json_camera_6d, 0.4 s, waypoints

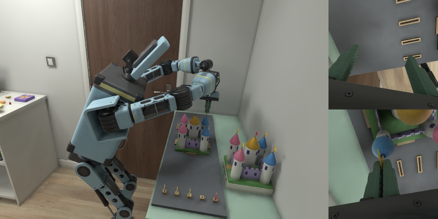R 264 5 1235, -5 92 39, -98 -11 14, 2. L 273 -108 1429, -5 92 39, -56 30 -77, 74. Base. Camera 1570, 5 -92 -40
{"right": {"position": [0.264, 0.005, 1.235], "rotation": [-0.176, 0.373, -0.911, -0.983, -0.110, 0.145], "gripper": 0.002}, "left": {"position": [0.273, -0.108, 1.429], "rotation": [0.826, 0.256, -0.503, -0.562, 0.302, -0.770], "gripper": 0.074}, "base": [0.000, 0.000, 0.000]}

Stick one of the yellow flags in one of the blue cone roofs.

{"right": {"position": [0.264, 0.014, 1.238], "rotation": [-0.175, 0.373, -0.911, -0.984, -0.110, 0.144], "gripper": 0.000}, "left": {"position": [0.274, -0.108, 1.429], "rotation": [0.826, 0.256, -0.503, -0.562, 0.302, -0.770], "gripper": 0.074}, "base": [0.000, 0.000, 0.000]}
